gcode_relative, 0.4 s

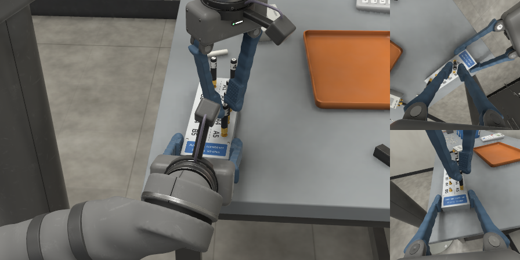R 404 -22 24, -28 86 -42, 95 31 0, 69. L 414 17 83, 0 0 -100, -52 -85 0, 13. Camera 694 -627 604, -35 69 -63, 90 45 -1

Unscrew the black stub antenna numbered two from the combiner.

T1 G91 G1 X0.0 Y0.0 Z0.0 A0.0 B0.0 C0.0 S59.1
T2 G91 G1 X0.0 Y0.0 Z-0.5 A0.0 B0.0 C0.0 S0.4
